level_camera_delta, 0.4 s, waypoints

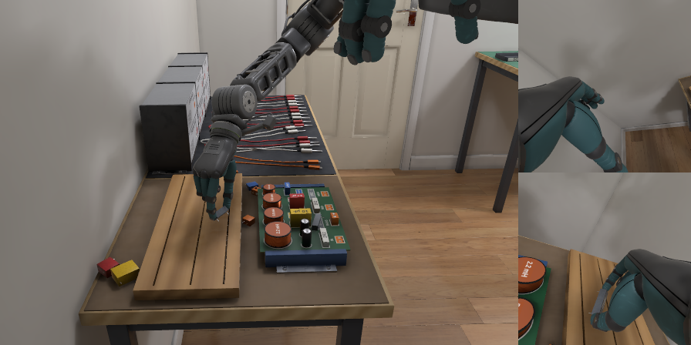R -83 442 715, 0 98 -18, -41 -17 -90, 26, tips 15 19 124, 16 74 126, 7 45 63, -11 43 56. L 118 54 339, 0 100 0, 90 0 43, 96, tips 15 12 123, 21 -106 124, 4 -106 125, -13 -107 122. Base. Camera 514, 0 45 89, 100 1 0

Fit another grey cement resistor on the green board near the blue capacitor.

R507500528512487531484t501515497i502485497m500500500r500500500 L500500500 B500500500
